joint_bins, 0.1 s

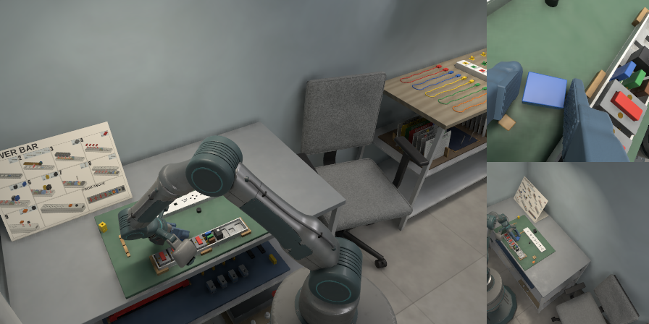R joints -38 44 99 -40 65 -46, 507 186 838, 11 -65 -75, -94 -30 12, 46. Torso joints 112. Base. Camera -285 532 1862, 62 -46 -64, -59 -81 1

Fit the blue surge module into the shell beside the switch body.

128 128 128 128 128 128 129 128 128 128 128
